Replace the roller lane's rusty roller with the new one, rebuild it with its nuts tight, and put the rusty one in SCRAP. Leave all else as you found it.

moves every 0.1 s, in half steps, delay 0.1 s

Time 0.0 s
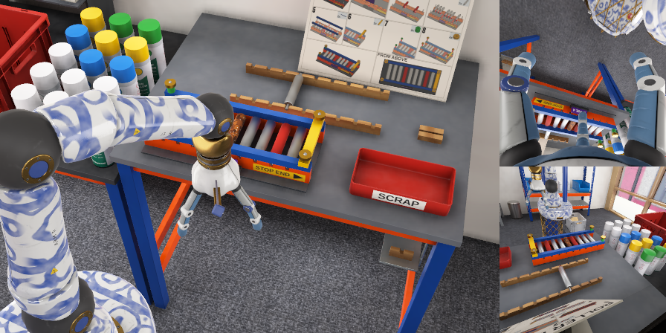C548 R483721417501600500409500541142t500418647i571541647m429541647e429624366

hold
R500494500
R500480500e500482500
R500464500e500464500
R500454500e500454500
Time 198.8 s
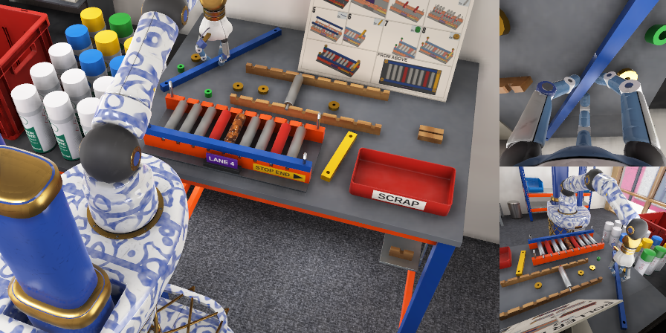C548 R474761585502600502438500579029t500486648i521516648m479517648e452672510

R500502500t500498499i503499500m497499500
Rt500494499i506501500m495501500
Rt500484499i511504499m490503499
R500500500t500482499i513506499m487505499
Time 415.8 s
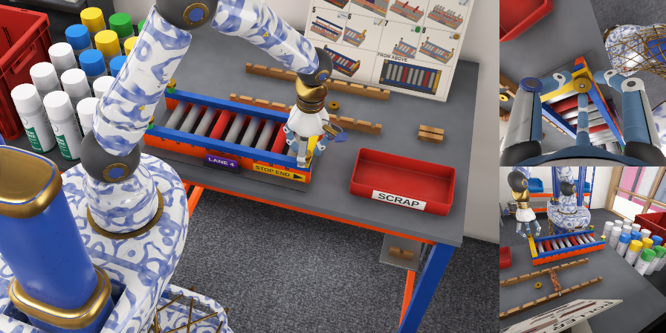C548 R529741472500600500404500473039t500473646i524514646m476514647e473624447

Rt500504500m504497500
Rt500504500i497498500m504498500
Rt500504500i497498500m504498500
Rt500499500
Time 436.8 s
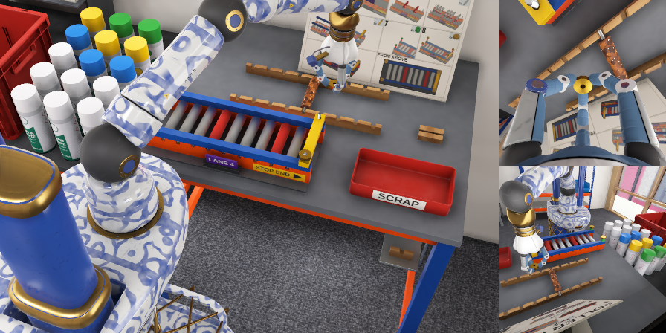C548 R551739531500600501486499599024t500480646i517510646m483510646e484660487

R478488457500408500500
R480488456498408501500
R480490456498408501500
R478490457500408500500
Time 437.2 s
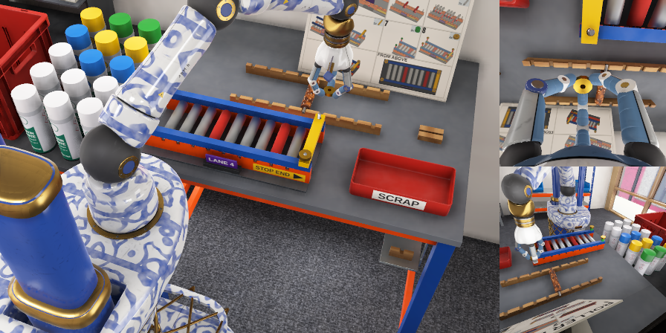C548 R547736521500600500423500563024t500480646i517510646m483510646e480649482

R479490454500408500500
R480490456500410500500
R481492457500410500500
R480494460500418500500
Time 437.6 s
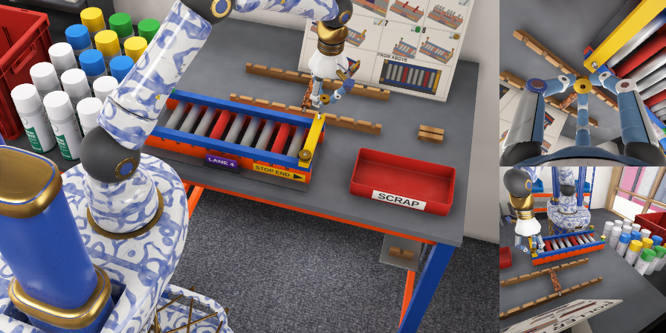C548 R542735511500600501400500501024t500480646i517510646m483510646e479640473

R485498471498440501500
R492504484498466501500
R497504492500486500500e507498488
R499500498501496502500t500506497i492495496m509496496
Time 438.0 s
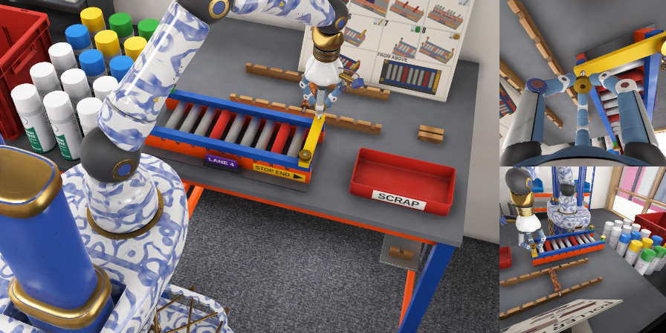C548 R540735506500600500407500463024t500480646i517510646m483510646e478636467

Rt500505498i494496497m507497497
hold
Ri493496497
Rm506497498
R500500500
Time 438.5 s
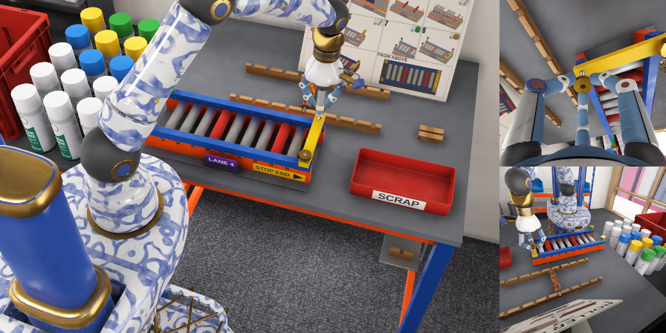C548 R540735506500600500407500463024t500480646i518509646m483511646e479636466

hold
hold
R502504499
R502508499
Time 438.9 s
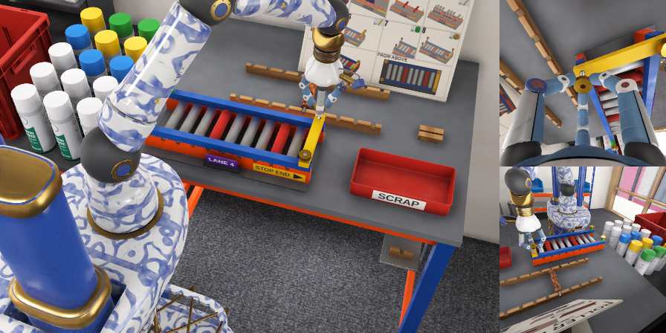C548 R540735506500600500407500463025t500480646i518510646m483511646e479636466

R502510499e508502494
R502510499e509502492
R502510499e509504492
R500510500e508504494
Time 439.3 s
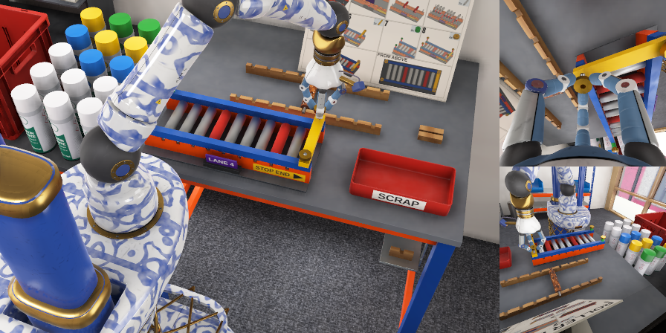C548 R540737506499600500407500463025t500480646i518510646m483511646e481636465

R498510501e508504494
R500510500e508504494
R500508500e507504493
R500506500e505502497
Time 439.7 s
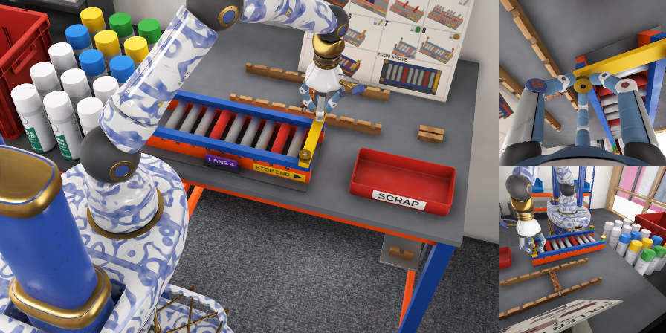C548 R540739506499600500407500463025t500480646i518510646m483511646e483637464

R500506500i492497497m506496497e502500499
R500504500e503500501
R500504500e502502499
R500506500i491495496m508495496
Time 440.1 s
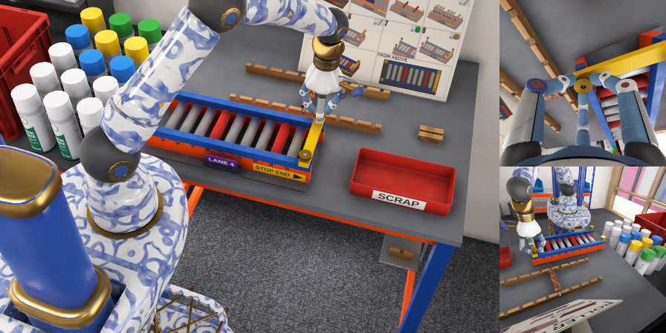C548 R540740506500600500407500463024t500480645i518510646m483511646e484638463

R500498500t500507498i489494495m509494496
Rt500507497m510493495
hold
hold
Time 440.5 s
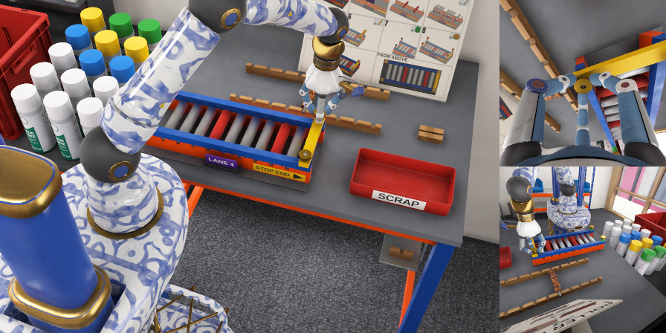C548 R540740506500600500407500463024t500480645i517510646m483510646e483638463

hold
R500500500
R500500500500504500500t500504499i492496497m507496497
R500500500499544498500m506496497
R500500500499590498500
R500500500499612498500t500505498i491496496m507495497
R500502500500618500500t500506497i490496495m508494496
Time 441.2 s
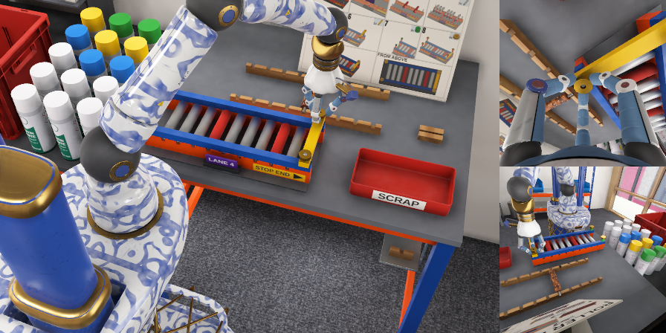C548 R540740506500600500400500494024t500480646i518510646m483511646e482637465

R500502500500618500500t500507497i489495495m509494496
R501500502498620501500t500508497i488495495
R499500503498620501500m510493495
R501500502499620498500e479504533
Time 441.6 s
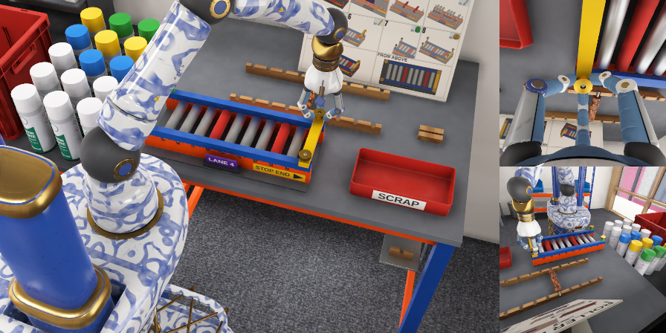C548 R540740505500600500431500573024t500480646i518510646m483511646e479638470

R500500500499620498500m509494496
R498502501500618500500
R501502502500618500500
R501500502500618500500
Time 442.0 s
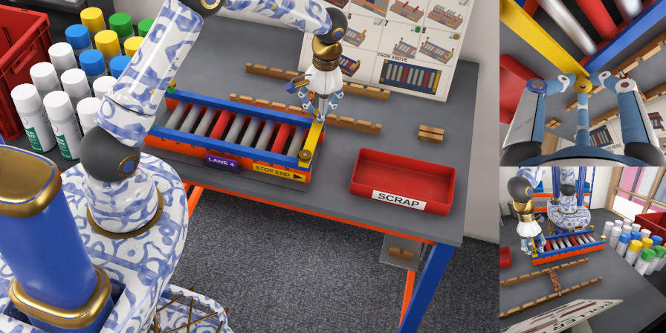C548 R540740505500600500513500599024t500480646i517509646m483510646e475639476

R501500502500618500500
R501502502500618500500e481516532
R501502502499620498500
R501502502499620498500
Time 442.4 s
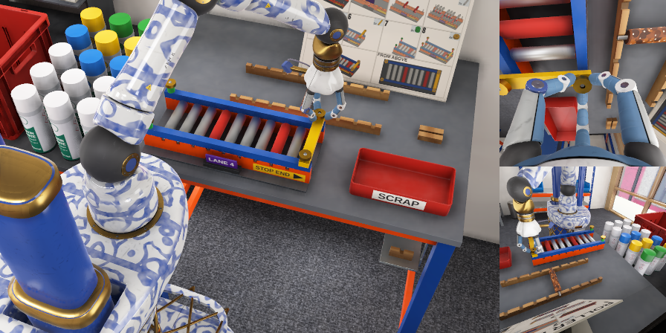C548 R540740506500600500577500563024t500479646i517509646m483509646e471641482

R500502500500618500500
R500502500500618500500
R501502502500616500500
R501502502500618500500
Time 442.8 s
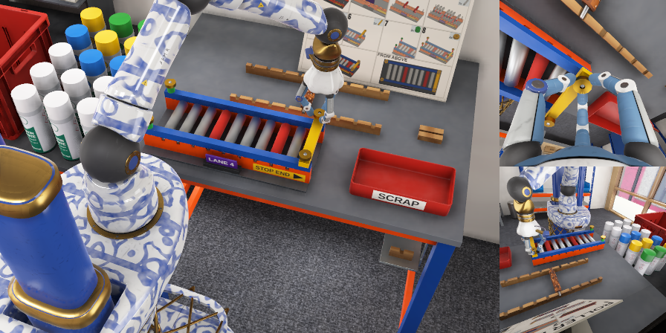C548 R540740506500600500595500470024t500479646i516509646m482510646e468644488

R500502500500620500500e482526531
R500502500499618498500i491494495m511495494
R500502500497620499500
R500502500498618501500
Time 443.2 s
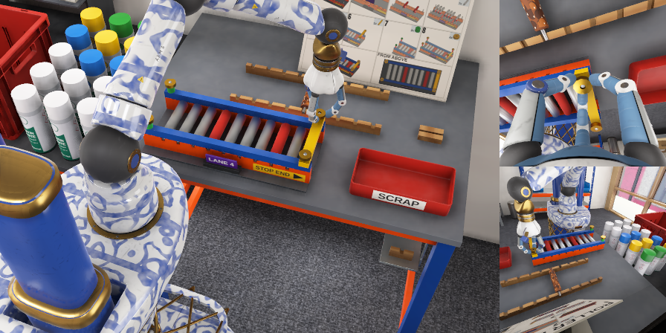C548 R540740506501600500538500407024t500480646i517510646m482510646e464649494

R501502502500620500500
R500500500500618500500
R500500500500618500500e490528524
R500502500500618500500i488495495m509493496
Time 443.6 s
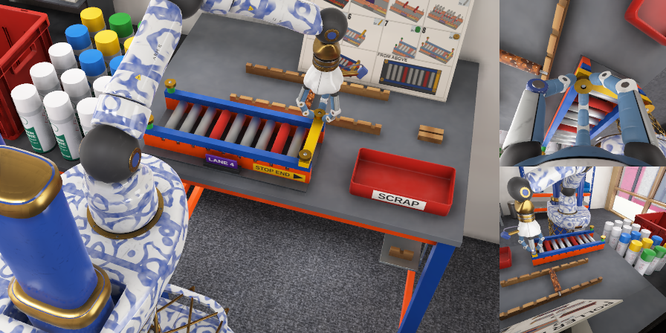C548 R540740506500600500453500412024t500480646i518509646m483511645e462654498

R500500500497618499500
R500500500498614501500
R500502500500574500500
R500502500500528500500
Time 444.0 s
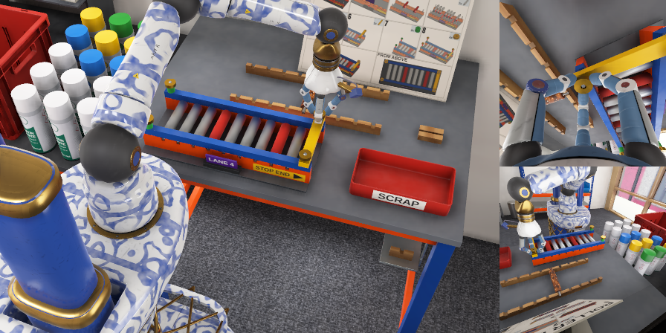C548 R540741506500600500405500469024t500480646i518510646m483511646e460660502

R500500500500506500500
hold
Rt500506498i490496496m507494497
R500500500500492500500t500502499i496498499m503498499
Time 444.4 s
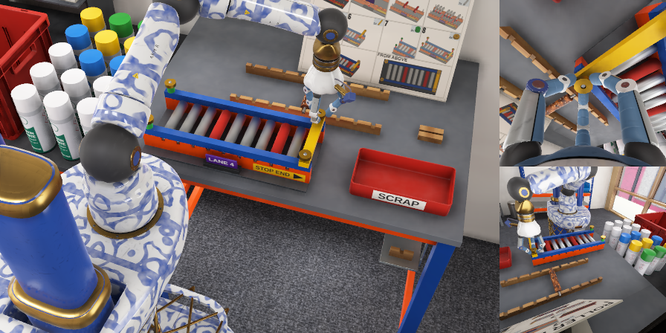C548 R540741506501600500400501491024t500480646i518510646m483511646e460660502

R500500500500484500500t500499500i501500500m500501500
R500500500500468500500t500499500i501500500m499501500e502500499
R500500500500450500500t500498500i502501500m499501500
R500498500500422500500t500498500i502501500m498501500
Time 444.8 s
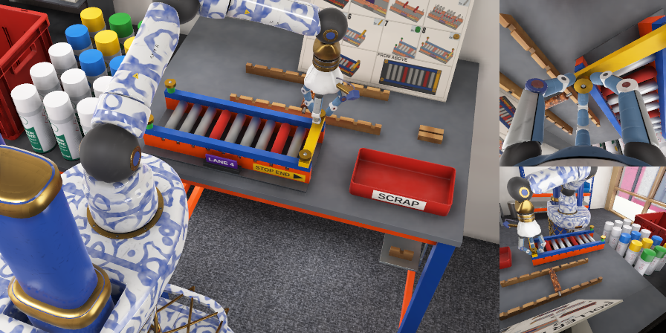C548 R540740506500600500402501479027t500479646i519511646m482511646e460660502

R500496500500400500500t500495500i504502500m496503500
R500496500500386500500t500495500i504502500m496502500
R500496500500384500500m496501500e508476483
R500498500500386500500
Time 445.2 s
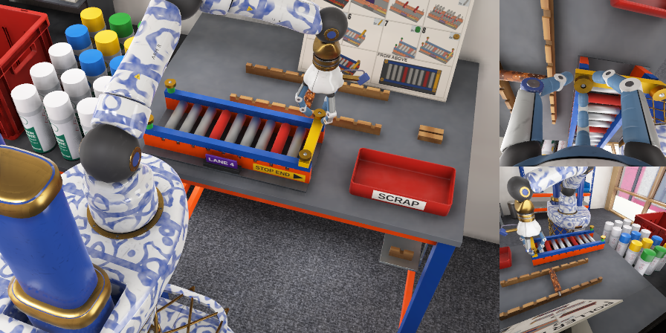C548 R540740506500600500438500421035t500474646i523513646m478514646e462655499

R500500500500386500500
R501498497501384502500
R500498500501382502500
R500498500500384500500e510480479
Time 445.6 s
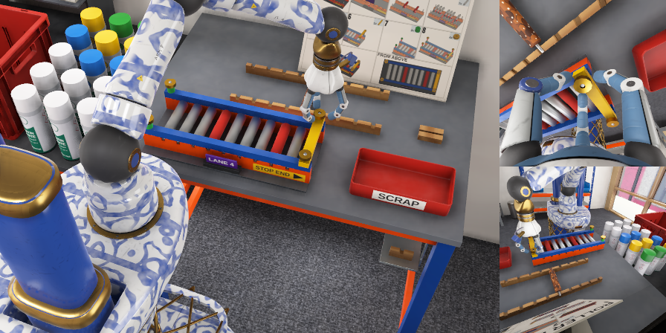C548 R540740505500600500529500404039t500473646i524513647m476513646e464650494

R500498500500384500500
R500500500501386502500
R500500500501384502500
R500498500500384500500
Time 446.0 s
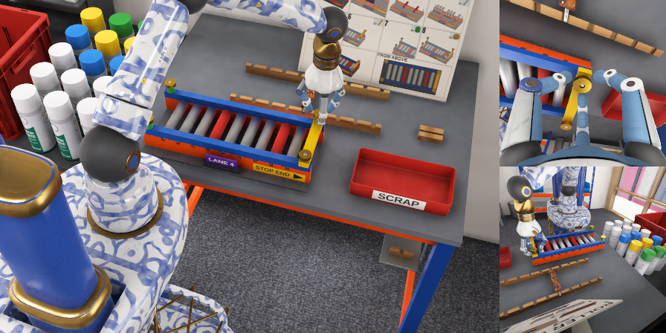C548 R540740506500600500592500460039t500473646i524513647m476513646e467645489

R500498500500386500500t500499500e512486478
R500498500501386502500
R500500500501384502500
R500500500501384502500
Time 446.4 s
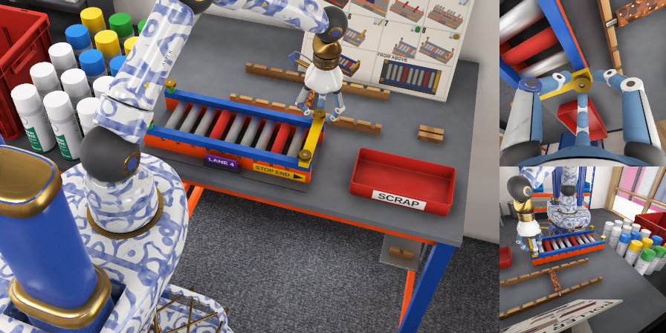C548 R540740506500600500590500543040t500472646i524513647m476513646e470642484

R500500500500384500500
R500498500500384500500
R499498498500384500500e513490477
R500500500501384502500
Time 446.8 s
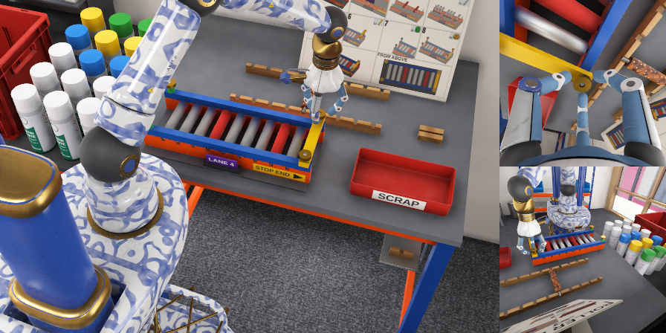C548 R540740506501600500527500596040t500472646i524513647m476513646e474639478

R498500501501384502500
R500498500501384502500
R500498500500384500500
R500500500500382500500
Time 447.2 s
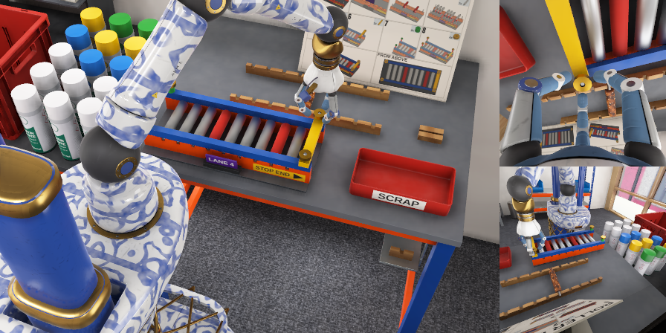C548 R540740506500600500454500589040t500472646i524513647m476513646e477638472

R500500500500386500500e513498479
R500500500500386500500
R500500500501384502500
R502502499501384502500
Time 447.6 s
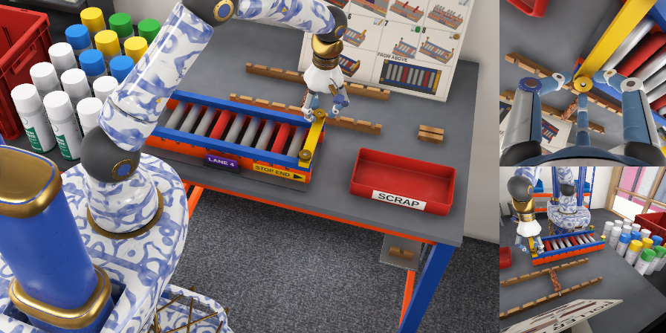C548 R540740506500600499401501513040t500472646i524513647m476513646e480637467

R501504497501388502500
R500502500502426499500e516500474
R500500500502472499500
hold
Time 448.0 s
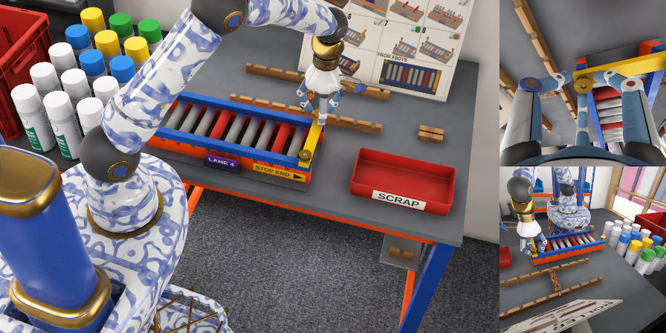C548 R540740506501600500413500450040t500472646i524513647m476513646e485638462

hold
Rt500501500i498499500m502499500
Rt500507500i496498500m504498500
Rt500509500i496498500
Rt500504500i496498500m504498500
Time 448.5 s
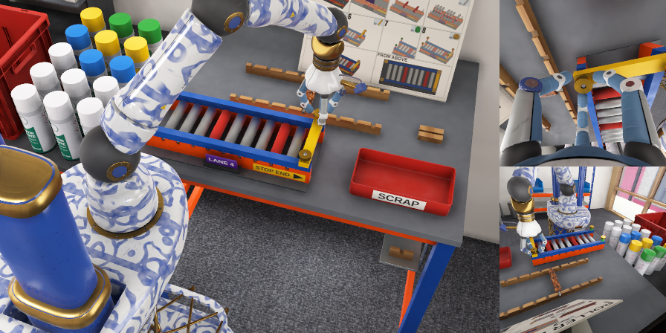C548 R540740506500600500413500450036t500474646i523513647m478513646e485638461

Rt500503500i496498500m504498500
Rt500501500i498499499m501499499
Rt500504499i495497498m505497498
Rt500506498i491495496m508496496
R500500500500506500500
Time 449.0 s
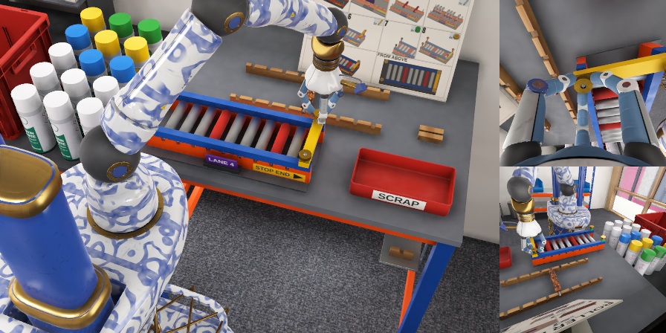C548 R540740506500600500413500450027t500480646i519511646m481511646e485638461

R500498500500544500500t500506498i491495496m508495497e502500499
R498498501500590500500
R500500500500616500500i490496496
R498500501500622500500t500507497i489495495m509494496
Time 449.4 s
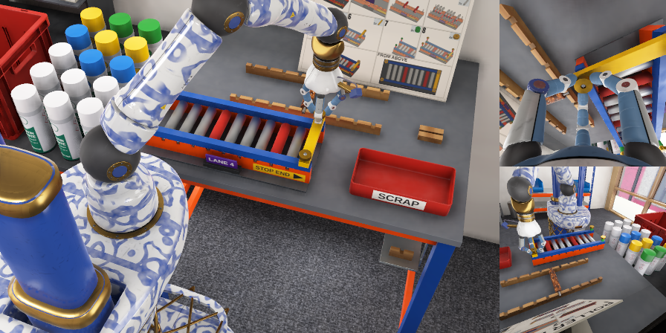C548 R540740506500600500402500481025t500481646i519510646m482511646e484637462

R500500500498620501500t500508496i487495494m510493495
R500500500498622501500t500509496
R499500503499624498500
R499498503499622498500
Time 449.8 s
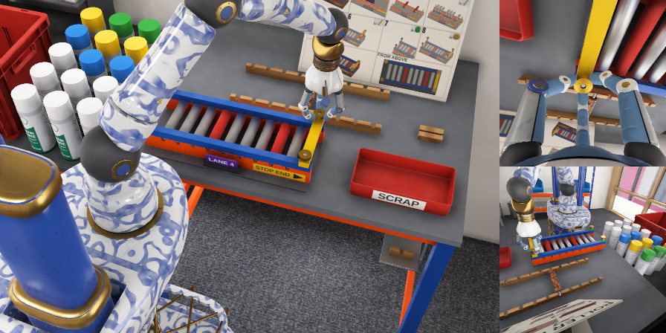C548 R540741505500600500423500564024t500481646i519510646m483510646e481637467

R499498503500620500500
R501500502500622500500
R500500500500622500500
R499500503500622500500
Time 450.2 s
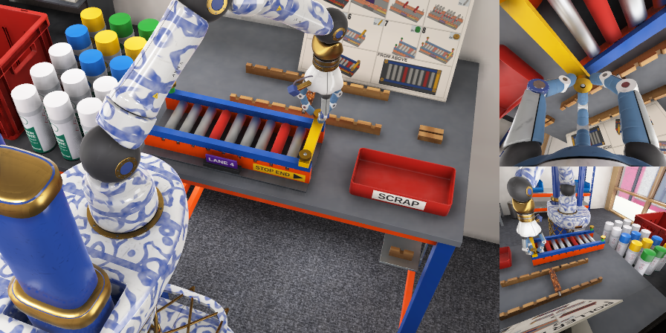C548 R540740505500600500503500600024t500481646i518510646m483510646e477638472

R501500502500620500500
R501500502500620500500i489494495m509493495
R501500502499620498500
R501500502499622498500e479514533
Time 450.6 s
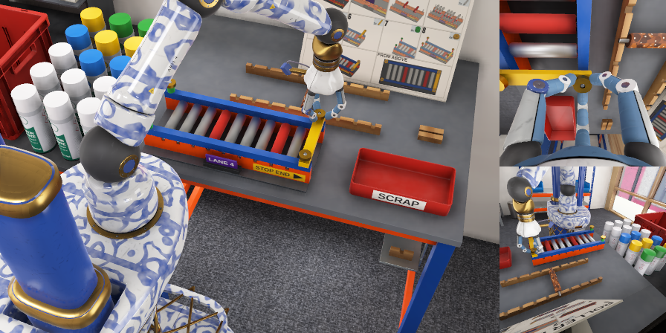C548 R540741505500600500580500560024t500480646i517510646m483509646e474639478

R500500500500622500500
R500500500500622500500i491494496m510494495
R500500500500620500500
R501500502499620498500
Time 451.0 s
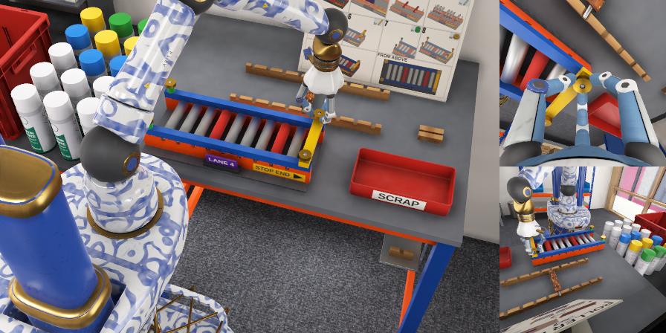C548 R540741506500600500597500474024t500480646i517510646m482509646e470642484

R501500502499622498500
R501500502500622500500e481524532
R500500500500622500500
R501500502499622498500
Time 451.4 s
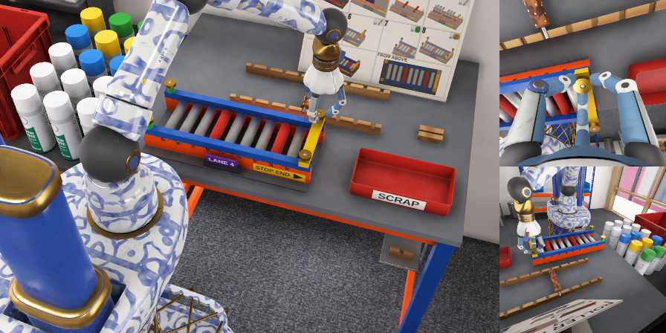C548 R540741506500600500541500409024t500481646i517510646m482510646e467646490

R500500500499620498500i491492495m510492495
R502500499500620500500
R502500499498622501500
R500500500498622501500e488538532
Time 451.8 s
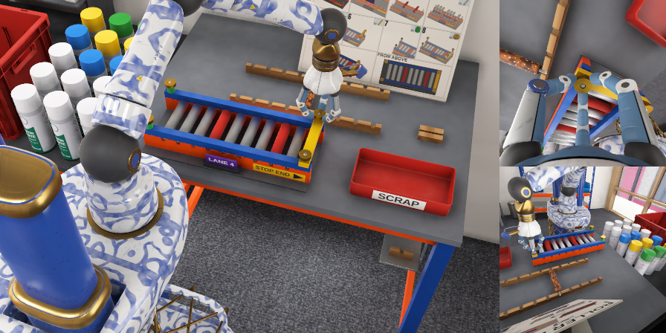C548 R540741506501600500454501411024t500481646i518510646m483510646e463651495

R500500500500622500500
R500500500500616500500e489536527
R502500499500578500500
hold
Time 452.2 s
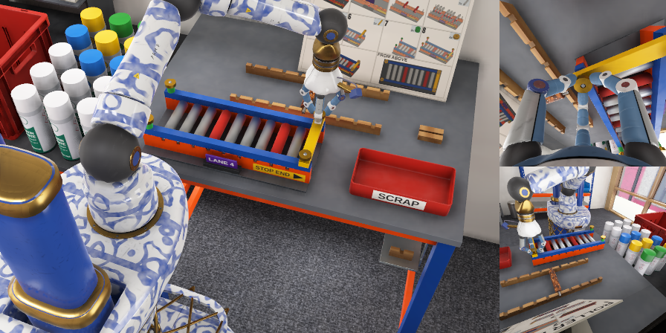C548 R540741506500600500402500478024t500481646i518510646m483510646e461658501

R502500499500506500500
Rm508491495
hold
R500500500500498500500t500508496i491494496m506493496
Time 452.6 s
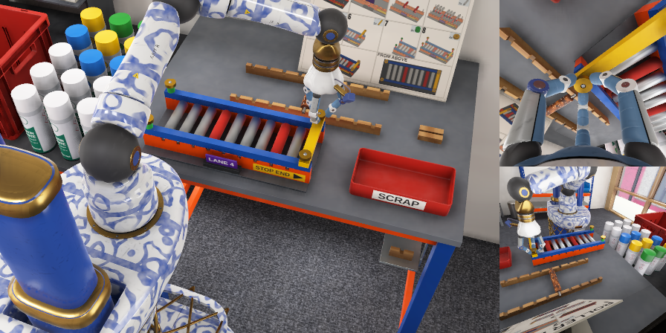C548 R540741506500600500400500493024t500481646i518510646m483510646e460659502

R500500500500492500500t500503499i497498499m503497499
R499500498500482500500t500499500i501500500m500501500
R499498498500466500500t500499500i501500500m499501500
R500498500500450500500t500498500i502500500m499501500
